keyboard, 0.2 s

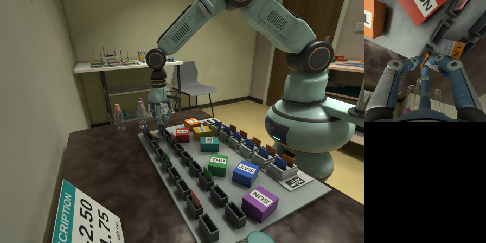R -98 309 721, 0 100 0, -90 0 -43, 13, tips 0 -14 147, 13 8 146, -12 7 147. Base. Camera 376, -1 40 92, 100 3 0

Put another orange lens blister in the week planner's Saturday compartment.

> d1 f2 s1 x10 thumb 0 3 0 index -2 -2 0 middle 3 -2 0
